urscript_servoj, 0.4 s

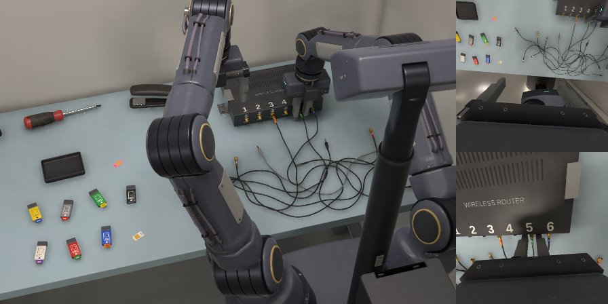R joints -14 61 -9 64 -8 58 14, 604 -88 35, 0 9 -100, 1 -100 -9, 16. L joints -23 8 -1 87 -18 93 22, 392 183 347, 0 0 -100, 0 -100 0, 110. Torso joints 535. Camera -687 410 1446, 64 -15 -75, -24 -97 -1
servoj([-0.2489, 1.0613, -0.1496, 1.1175, -0.1466, 1.0195, 0.2466]) # right
rq_move(218) # right
servoj([-0.4023, 0.1326, -0.0223, 1.5235, -0.3222, 1.6178, 0.3870]) # left
rq_move(0) # left
set_torso([0.535])

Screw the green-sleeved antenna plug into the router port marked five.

servoj([-0.2425, 1.0545, -0.1430, 1.1301, -0.1462, 1.0018, 0.2432]) # right
rq_move(255) # right
